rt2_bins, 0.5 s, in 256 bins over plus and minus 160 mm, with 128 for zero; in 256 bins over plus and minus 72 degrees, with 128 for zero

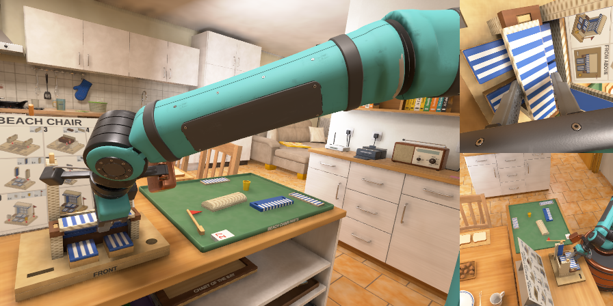R 388 557 894, 58 27 -77, 70 32 64, 40. Base. Camera -127 427 1136, 95 -24 -18, -22 -97 9

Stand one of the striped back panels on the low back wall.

0 136 132 144 128 128 128 163 128 128 128
